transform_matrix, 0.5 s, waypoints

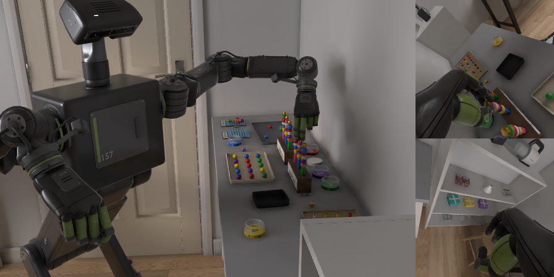R 389 -284 239, 0 1 -100, 99 16 1, 13, tips 17 27 106, 18 67 107, 7 44 74, -10 40 66, -21 39 60. L 249 576 163, 1 1 -100, -52 85 0, 4, tips 16 -36 124, 25 -54 126, 6 -56 125, -10 -42 56, -22 -42 51. Base. Camera 1013 -620 660, -66 67 -34, 72 69 -4
right matrix: -0.157 0.988 0.004 0.389 0.988 0.157 0.007 -0.284 0.006 0.005 -1.000 0.239; gripper: 0.013; thumb: 0.017 0.027 0.106; index: 0.018 0.067 0.107; middle: 0.007 0.044 0.074; ring: -0.010 0.040 0.066; little: -0.021 0.039 0.060
left matrix: -0.854 -0.520 0.006 0.249 -0.520 0.854 0.007 0.576 -0.008 0.003 -1.000 0.163; gripper: 0.004; thumb: 0.016 -0.036 0.124; index: 0.025 -0.054 0.126; middle: 0.006 -0.056 0.125; ring: -0.010 -0.042 0.056; little: -0.022 -0.042 0.051
base: 0.000 0.000 0.000

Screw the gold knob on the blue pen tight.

right matrix: -0.157 0.988 0.004 0.389 0.988 0.157 0.008 -0.284 0.007 0.005 -1.000 0.239; gripper: 0.014; ring: -0.010 0.041 0.064; little: -0.021 0.039 0.059
left matrix: -0.896 -0.445 0.002 0.248 -0.445 0.896 0.007 0.577 -0.005 0.006 -1.000 0.161; gripper: 0.000; thumb: 0.016 -0.052 0.118; index: 0.022 -0.046 0.122; middle: 0.005 -0.048 0.121; ring: -0.011 -0.042 0.056; little: -0.021 -0.041 0.051
